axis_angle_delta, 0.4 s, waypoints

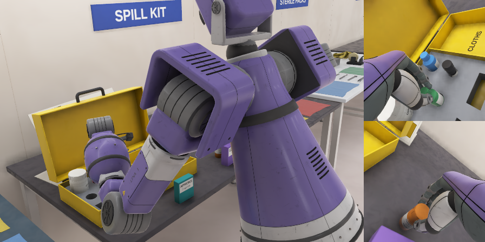R 430 -402 85, 0 0 -100, 100 0 0, 27, tips 15 22 125, 24 65 126, 6 63 126, -10 43 56. L 520 79 104, 3 0 -100, -85 53 -2, 9, tips 15 -33 124, 24 -56 125, 6 -58 125, -10 -43 56. Base. Camera -368 647 649, 65 -68 -35, -73 -68 -4

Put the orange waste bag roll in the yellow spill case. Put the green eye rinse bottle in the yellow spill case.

right position: 0.0 0.0 0.0; gripper: 1.1; thumb: 0.1 1.2 -0.2; index: -0.1 -0.9 -0.3; middle: 0.0 -0.3 -0.1; ring: 0.0 0.0 0.0
left position: 0.0 0.0 -1.1; gripper: 0.0; thumb: 0.0 -1.1 -0.3; index: -0.1 0.4 -0.1; middle: 0.0 0.8 -0.3; ring: 0.0 0.1 0.1
